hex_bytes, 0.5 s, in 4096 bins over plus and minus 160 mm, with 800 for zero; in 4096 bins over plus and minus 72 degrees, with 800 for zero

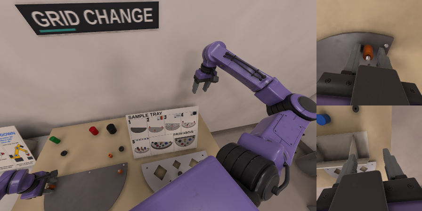R 240 404 477, 0 100 0, 97 0 25, 58. L -567 705 51, -5 100 0, -26 -1 97, 37. Base. Camera 734, 0 75 66, 100 0 0

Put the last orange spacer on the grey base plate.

7FE7F98018008008006208098017028008008009B8800800800
